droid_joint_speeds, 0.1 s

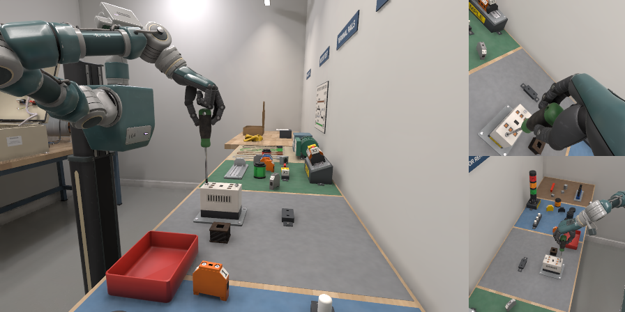R joints 127 66 -97 132 88 -71 49, 430 -133 263, 9 2 -100, 93 36 9, 24, tips 15 26 124, 24 64 124, 7 67 125, -10 43 56, -22 42 51. Torso joints 594. Base. Camera 713 -770 302, -30 94 -19, 95 30 0

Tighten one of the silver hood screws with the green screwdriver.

[0.33, -0.85, -0.24, -0.03, -0.13, -1.21, 2.31, 0.90, 0.000, 0.000, 0.000, 0.000, 0.000, 0.000, 0.000, 0.000, 0.000, 0.000, 0.000, 0.000, 0.000, 0.000, 0.000, -0.012, 0.000, 0.000, 0.00]
